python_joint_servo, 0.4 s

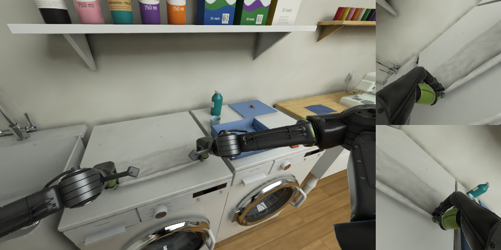R joints 109 55 -124 121 40 -54 84, 507 -218 880, 16 0 -99, 99 5 16, 0, tips 16 40 125, 22 51 126, 7 49 126, -13 47 121, -27 49 110. L joints 71 41 -79 124 33 -90 81, 482 123 881, 14 1 -99, -99 -6 -14, 0, tips 15 -38 125, 22 -50 126, 5 -48 126, -13 -47 122, -28 -49 109. Torso joints 351. Base. Camera 107 -28 1339, 79 -25 -55, -31 -95 0
right.servo_j([1.899, 0.966, -2.156, 2.109, 0.699, -0.951, 1.467])
right.gripper.move(0.000)
right.move_thumb(0.016, 0.040, 0.125)
right.move_index(0.022, 0.051, 0.126)
right.move_middle(0.007, 0.049, 0.126)
right.move_ring(-0.013, 0.047, 0.121)
right.move_little(-0.027, 0.049, 0.110)
left.servo_j([1.245, 0.722, -1.379, 2.156, 0.567, -1.572, 1.416])
left.gripper.move(0.000)
left.move_thumb(0.015, -0.038, 0.125)
left.move_index(0.022, -0.050, 0.126)
left.move_middle(0.005, -0.048, 0.126)
left.move_ring(-0.013, -0.047, 0.122)
left.move_little(-0.028, -0.049, 0.109)
torso.move(0.351)
base.move(0.000, 0.000, 0.000)

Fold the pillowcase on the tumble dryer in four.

right.servo_j([1.868, 0.986, -2.161, 2.144, 0.644, -0.964, 1.499])
right.move_thumb(0.020, 0.077, 0.105)
right.move_index(0.018, 0.029, 0.115)
right.move_middle(0.005, 0.038, 0.119)
left.servo_j([1.214, 0.730, -1.396, 2.188, 0.531, -1.580, 1.442])
left.move_thumb(0.020, -0.077, 0.104)
left.move_index(0.018, -0.028, 0.115)
left.move_middle(0.005, -0.037, 0.120)
